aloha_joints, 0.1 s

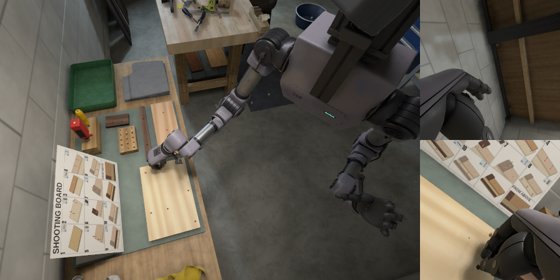R joints 4 13 89 -10 -64 40, 497 -415 68, 0 0 -100, 81 -58 0, 0, tips 15 41 124, 21 55 125, 5 55 125, -12 42 57, -28 40 52. L joints -29 6 139 2 37 66, 321 243 528, 60 -62 50, -9 -68 -73, 96, tips 15 12 123, 26 -106 124, 5 -106 125, -16 -106 122, -40 -102 103. Torso joints 779. Base. Camera 694 35 1109, -39 -30 -87, -64 76 2
[-0.504, 0.104, 2.425, 0.029, 0.648, 1.150, 1.00, 0.015, 0.012, 0.123, 0.026, -0.106, 0.124, 0.005, -0.106, 0.125, -0.016, -0.106, 0.122, -0.040, -0.102, 0.103, 0.075, 0.230, 1.556, -0.168, -1.117, 0.700, 0.00, 0.015, 0.041, 0.124, 0.021, 0.055, 0.125, 0.005, 0.055, 0.125, -0.012, 0.042, 0.057, -0.028, 0.040, 0.052, 0.779, 0.000, 0.000, 0.000]

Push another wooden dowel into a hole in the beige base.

[-0.503, 0.104, 2.425, 0.029, 0.648, 1.150, 1.00, 0.015, 0.012, 0.123, 0.026, -0.106, 0.124, 0.005, -0.106, 0.125, -0.016, -0.106, 0.122, -0.040, -0.102, 0.103, 0.074, 0.224, 1.518, -0.179, -1.077, 0.709, 0.00, 0.015, 0.047, 0.122, 0.021, 0.052, 0.124, 0.005, 0.050, 0.123, -0.012, 0.042, 0.057, -0.027, 0.040, 0.052, 0.779, 0.000, 0.000, 0.000]
